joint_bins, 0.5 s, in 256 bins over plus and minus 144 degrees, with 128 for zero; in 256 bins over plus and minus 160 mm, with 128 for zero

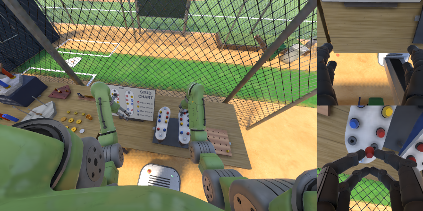R joints -11 11 24 82 125 142 25, 549 -103 242, 11 4 -99, -36 93 0, 13, tips 19 -15 146, 18 14 146, -18 5 147, -18 -7 147. L joints 26 -31 78 69 68 -157 132, 397 352 286, 0 0 -100, 0 -100 0, 126, tips 18 74 147, 18 -74 147, -18 -74 147, -18 74 147. Torso joints 822. Base. Camera 104 14 917, 56 10 -83, 18 -98 0

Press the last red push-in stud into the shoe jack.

127 130 124 126 133 121 130 0 128 128 128 128 128 128 128 128 128 128 128 128 128 128 128 128 128 128 128 255 128 128 128 128 128 128 128 128 128 128 128 128 128 128 128 128
